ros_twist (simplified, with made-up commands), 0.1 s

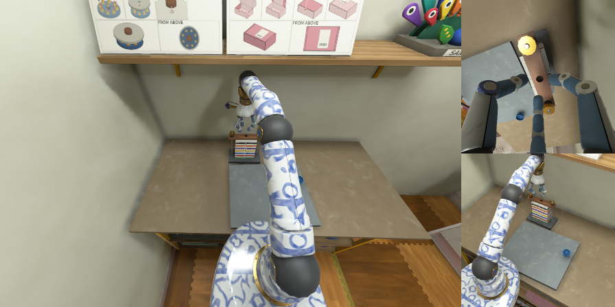R 670 91 246, 1 0 -100, 69 -73 1, 38, tips 0 -27 147, 24 14 146, -23 14 147. Base. Camera 18 152 776, 66 1 -75, 1 -100 0

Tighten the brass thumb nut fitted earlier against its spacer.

twist: {linear: {x: -0.008, y: -0.087, z: -0.007}, angular: {x: -0.02, y: 0.01, z: 1.97}}
gripper: {position: 0.038}
thumb: {thumb_x: 0.000, thumb_y: 0.000, thumb_z: 0.000}
index: {index_x: 0.000, index_y: 0.000, index_z: 0.000}
middle: {middle_x: 0.000, middle_y: 0.000, middle_z: 0.000}
cmd_vel: {linear: {x: 0.000, y: 0.000}, angular: {z: 0.00}}
